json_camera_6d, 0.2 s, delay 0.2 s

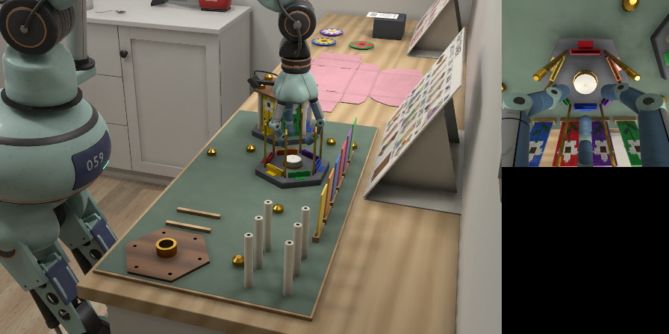R 93 -65 1285, 1 88 47, 75 -32 58, 46, tips 0 -31 146, 27 15 146, -27 16 146. Base. Camera 634, 0 -89 -46
{"arm": {"position": [0.093, -0.065, 1.285], "rotation": [-0.657, -0.343, 0.672, 0.754, -0.315, 0.576], "gripper": 0.046, "thumb": [0.000, -0.031, 0.146], "index": [0.027, 0.015, 0.146], "middle": [-0.027, 0.016, 0.146]}, "base": [0.000, 0.000, 0.000]}

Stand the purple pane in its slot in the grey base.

{"arm": {"position": [0.150, -0.130, 1.249], "rotation": [-0.663, -0.345, 0.665, 0.749, -0.309, 0.587], "gripper": 0.022, "thumb": [0.000, -0.019, 0.146], "index": [0.018, 0.010, 0.146], "middle": [-0.016, 0.010, 0.146]}, "base": [0.000, 0.000, 0.000]}
